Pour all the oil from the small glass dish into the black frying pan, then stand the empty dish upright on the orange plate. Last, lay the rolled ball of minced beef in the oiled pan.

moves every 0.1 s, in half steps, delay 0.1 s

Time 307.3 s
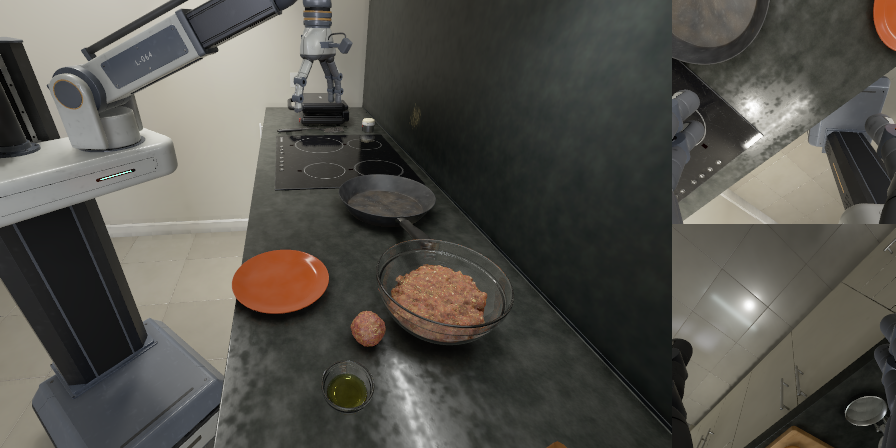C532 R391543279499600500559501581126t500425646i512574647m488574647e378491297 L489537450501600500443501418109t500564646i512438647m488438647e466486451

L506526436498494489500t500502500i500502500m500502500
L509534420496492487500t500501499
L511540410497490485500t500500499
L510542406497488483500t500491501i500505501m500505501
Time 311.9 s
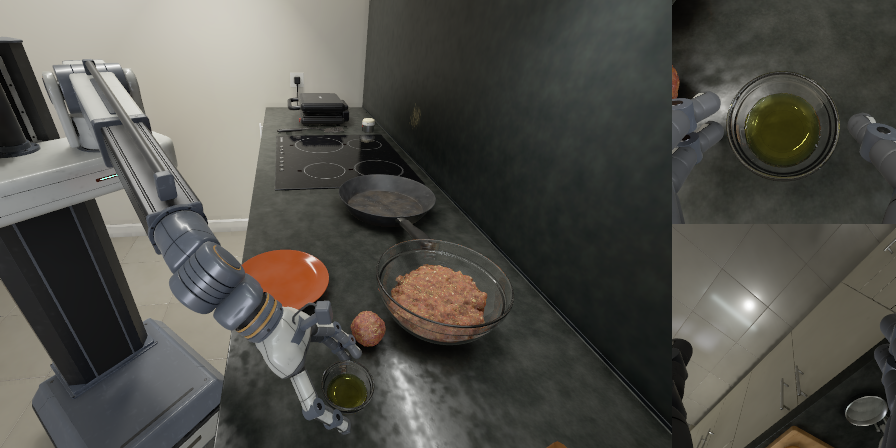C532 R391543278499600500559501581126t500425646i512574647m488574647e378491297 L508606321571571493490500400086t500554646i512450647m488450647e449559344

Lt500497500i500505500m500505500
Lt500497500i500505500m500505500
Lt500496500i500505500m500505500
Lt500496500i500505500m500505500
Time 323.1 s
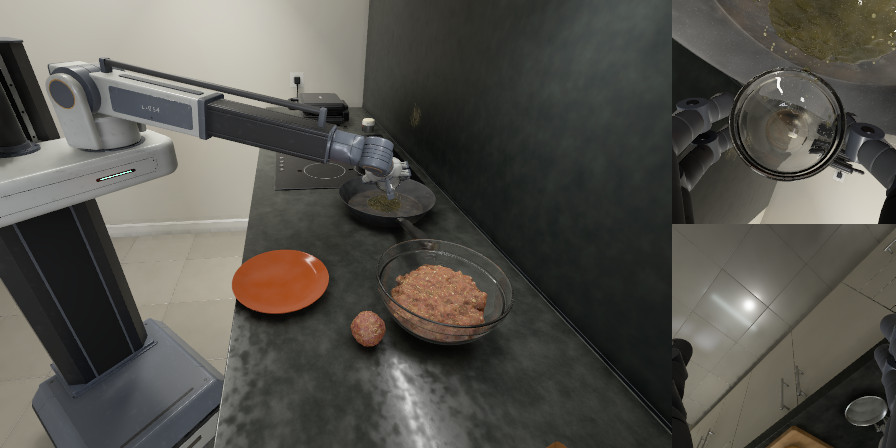C532 R391543278499600500559501581126t500425646i512574647m488574647e378491297 L539591473526554580406534507065t500544645i512460647m488464647e498554428

L497498504
hold
hold
hold
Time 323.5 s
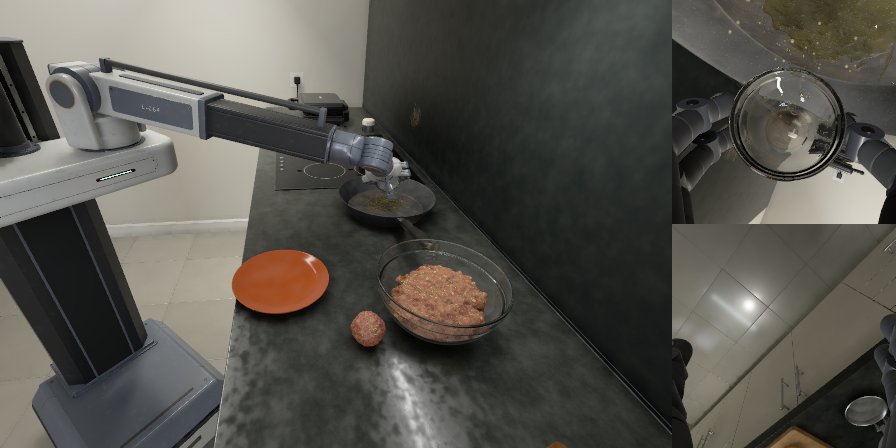C532 R391543278499600500559501581126t500425646i512574647m488574647e378491297 L539591473526555580406534507065t500544645i512460647m488464647e498555429

hold
hold
hold
hold
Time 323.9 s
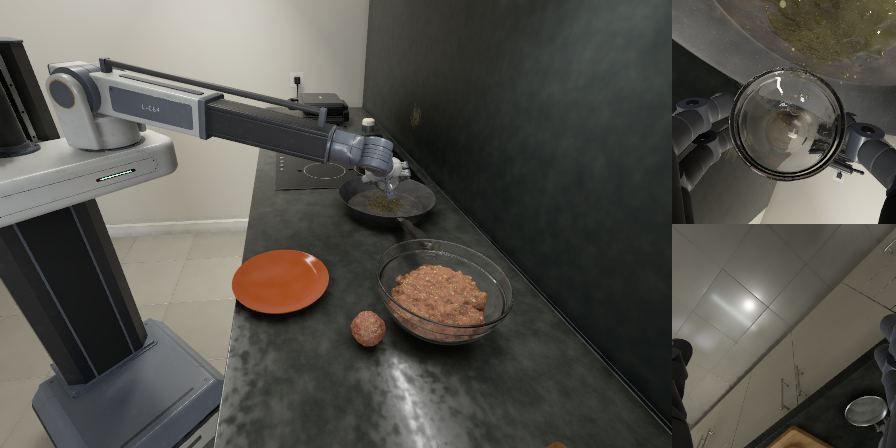C532 R391543278499600500559501581126t500425646i512574647m488574647e378491297 L539591473526555580406534507065t500544645i512460647m488464647e498555429

hold
hold
hold
hold
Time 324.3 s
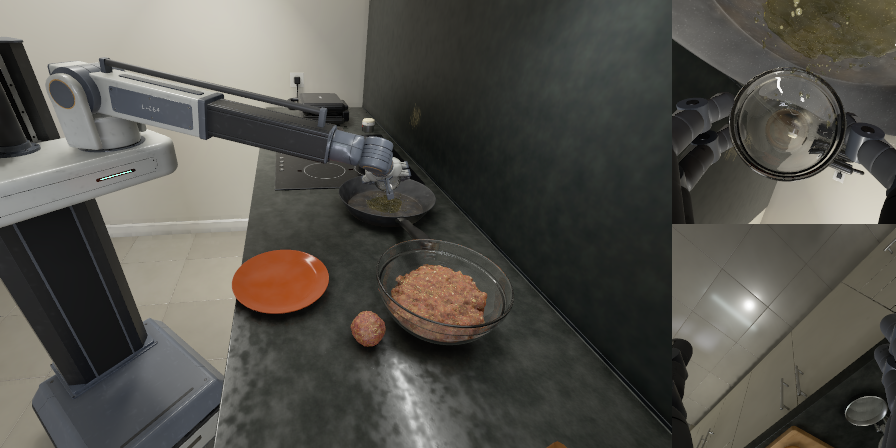C532 R391543278499600500559501581126t500425646i512574647m488574647e378491297 L539591473526555580406534507065t500544645i512460647m488464647e498555429

hold
hold
hold
hold
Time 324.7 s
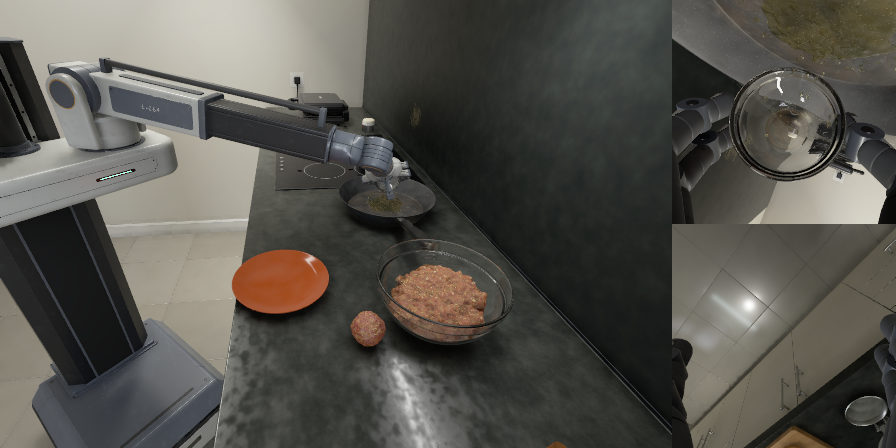C532 R391543278499600500559501581126t500425646i512574647m488574647e378491297 L539591473526555580406534507065t500544645i512460647m488464647e498555429

hold
hold
hold
hold
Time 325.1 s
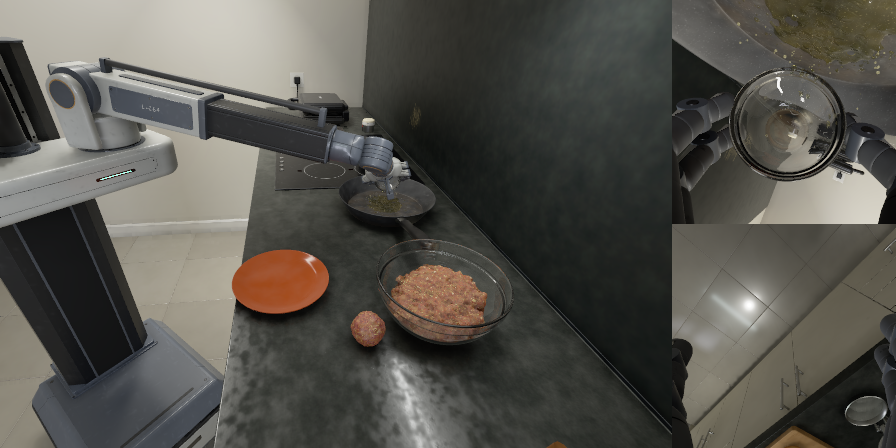C532 R391543278499600500559501581126t500425646i512574647m488574647e378491297 L539591473526555580406534507065t500544645i512460647m488464647e498555429

hold
hold
hold
hold
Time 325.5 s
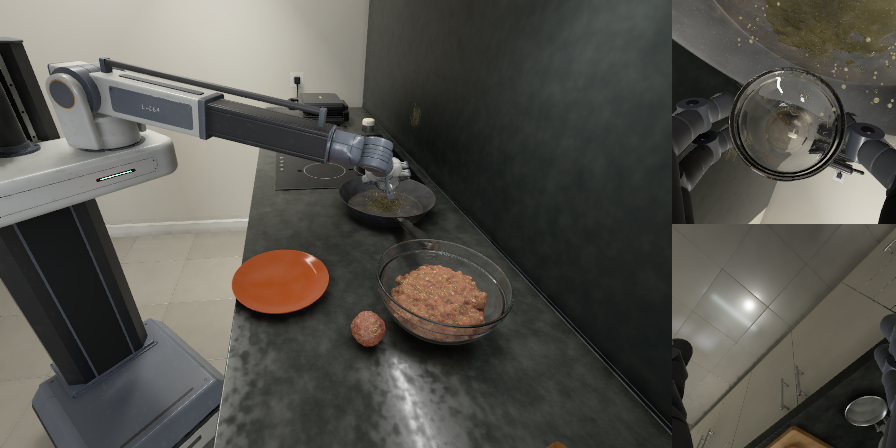C532 R391543278499600500559501581126t500425646i512574647m488574647e378491297 L539591473526555580406534507065t500544645i512460647m488464647e498555429

hold
hold
hold
hold
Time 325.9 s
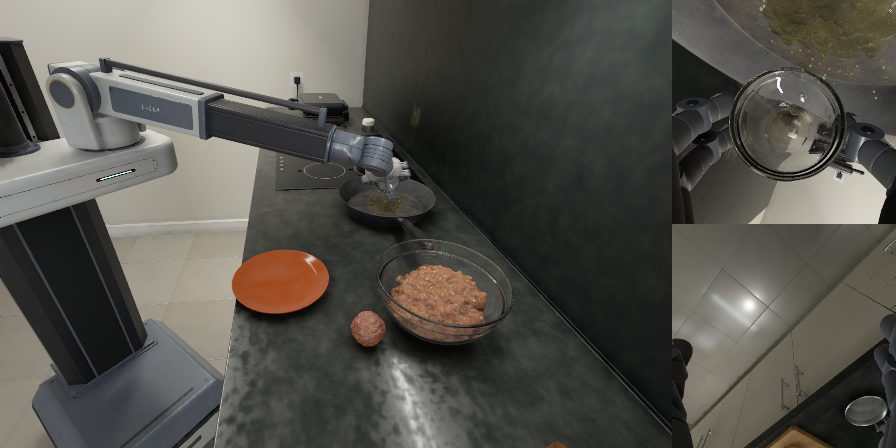C532 R391543278499600500559501581126t500425646i512574647m488574647e378491297 L539591473526555580406534507065t500544645i512460647m488464647e498555429

hold
hold
hold
hold
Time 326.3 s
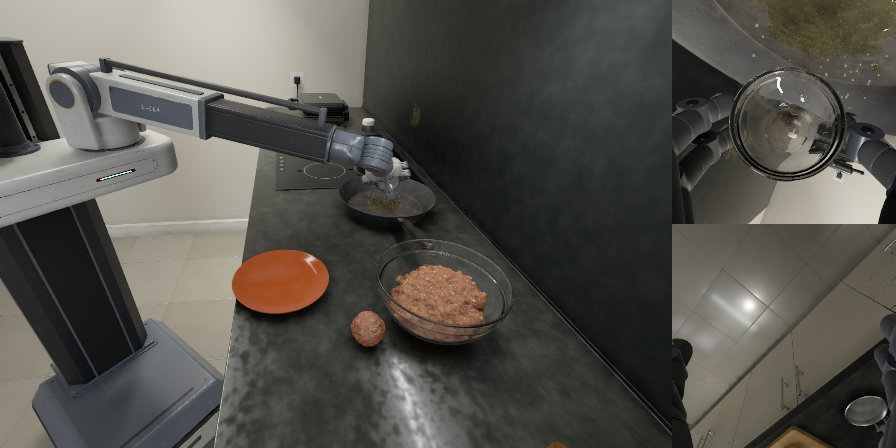C532 R391543278499600500559501581126t500425646i512574647m488574647e378491297 L539591473526555580406534507065t500544645i512460647m488464647e498555429

hold
hold
hold
hold
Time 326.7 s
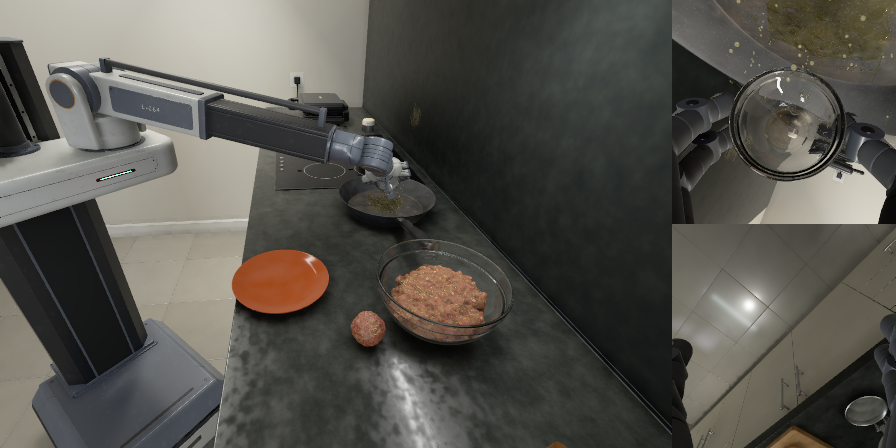C532 R391543278499600500559501581126t500425646i512574647m488574647e378491297 L539591473526555580406534507065t500544645i512460647m488464647e498555429

hold
hold
hold
hold
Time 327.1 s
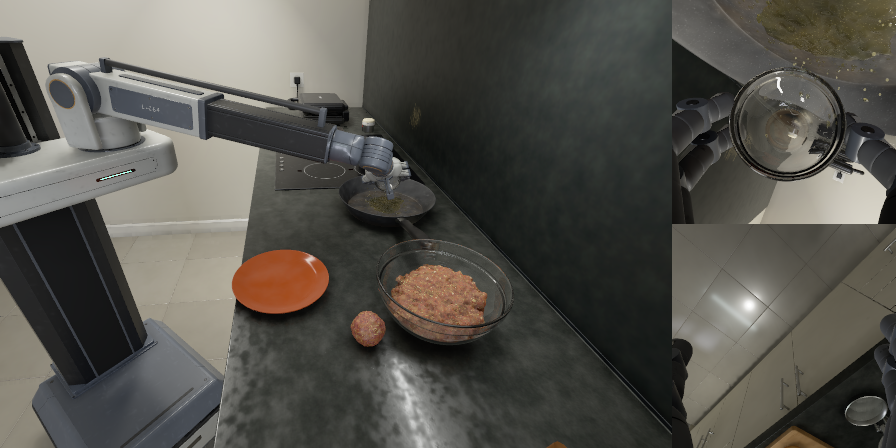C532 R391543278499600500559501581126t500425646i512574647m488574647e378491297 L539591473526555580406534507065t500544645i512460647m488464647e498555429

hold
hold
hold
hold
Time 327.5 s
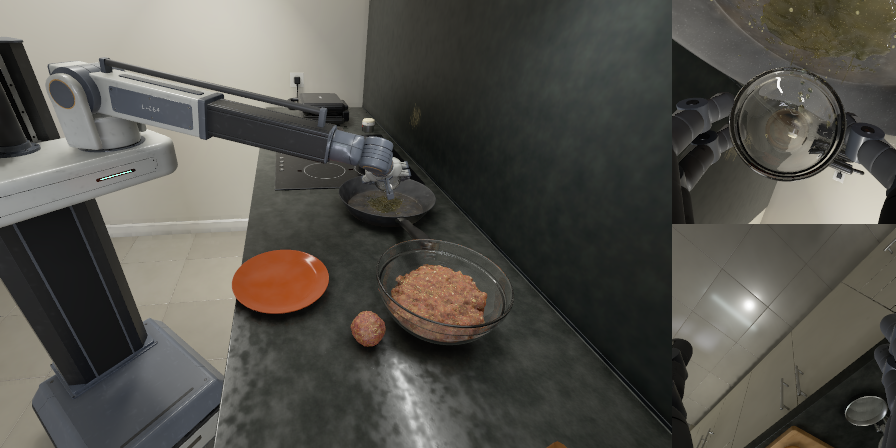C532 R391543278499600500559501581126t500425646i512574647m488574647e378491297 L539591473526555580406534507065t500544645i512460647m488464647e498555429

hold
hold
hold
hold
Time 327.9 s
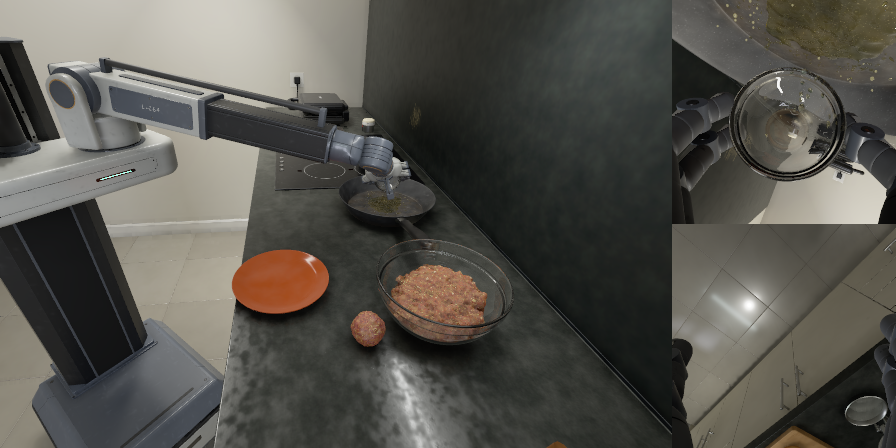C532 R391543278499600500559501581126t500425646i512574647m488574647e378491297 L539591473526555580406534507065t500544645i512460647m488464647e498555429

hold
hold
hold
L496496499498500500500
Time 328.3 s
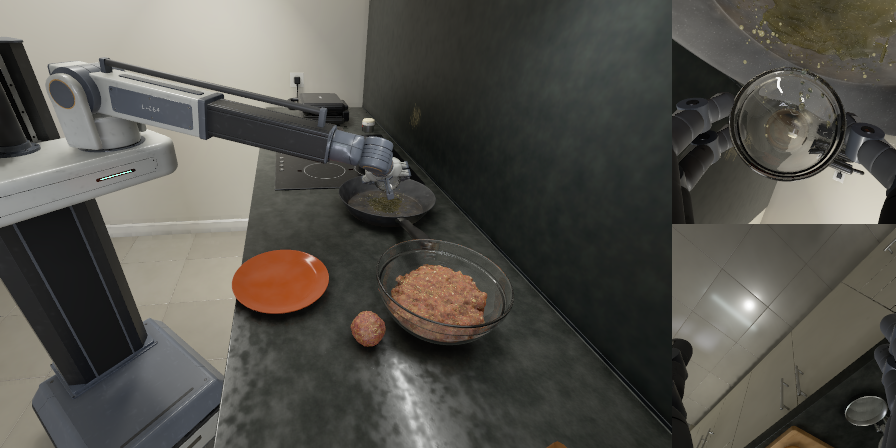C532 R391543278499600500559501581126t500425646i512574647m488574647e378491297 L539591473526555580406534507065t500544645i512460647m488464647e498555429

L490492490494498499500
L483488481490498498500
L477484471484498497500
L471482462478496498500
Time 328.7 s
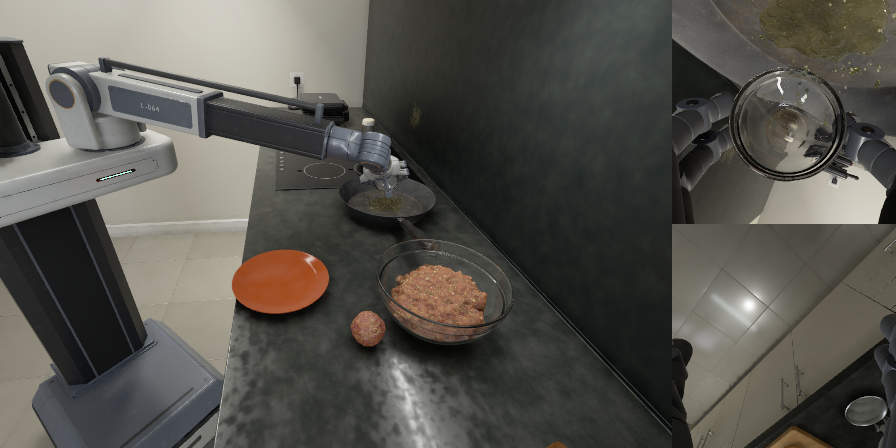C532 R391543278499600500559501581126t500425646i512574647m488574647e378491297 L535589468526562574407536502065t500544645i512460647m488464647e495550427

L459476446470494496500
L450470431462492495500
L441470424456492496500
L440474421454494497500
